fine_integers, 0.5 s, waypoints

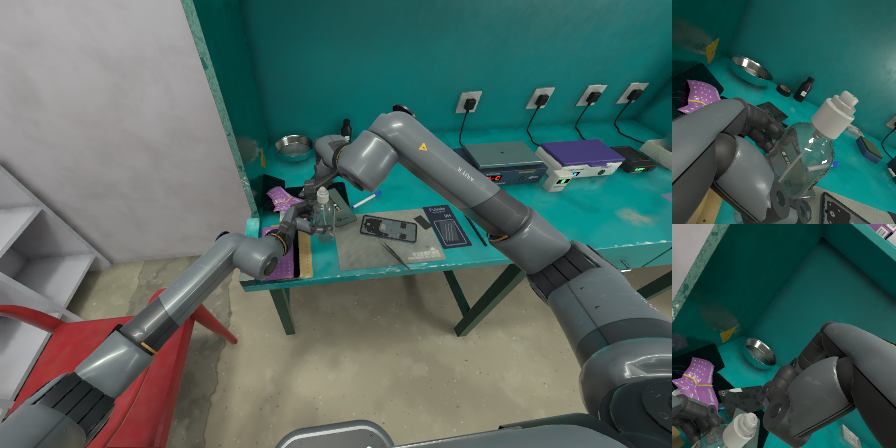R 630 -43 232, 39 9 -92, 89 20 40, 0, tips 35 45 86, 22 27 112, 6 44 75, -13 40 67. L 622 -31 88, 28 -89 -37, -95 -30 0, 61, tips 17 -9 124, 27 -88 125, 6 -85 125, -16 -84 121. Camera 128 -9 619, 66 -8 -75, -12 -99 0
63020,-4262,23229,17806,22243,4624,0,3509,4506,8555,2195,2739,11201,560,4356,7536,-1312,4041,6654,62238,-3062,8802,17438,-12806,11807,6149,1654,-852,12354,2728,-8753,12476,560,-8549,12458,-1594,-8427,12091

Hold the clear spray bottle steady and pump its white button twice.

62919,-4239,22208,17805,22249,4623,0,2872,3951,7986,2306,4696,12250,560,4366,7568,-1300,4042,6642,62235,-3098,8805,17536,-12652,11876,3992,1678,-1233,12352,2699,-7950,12475,560,-8185,12470,-1566,-7620,12092
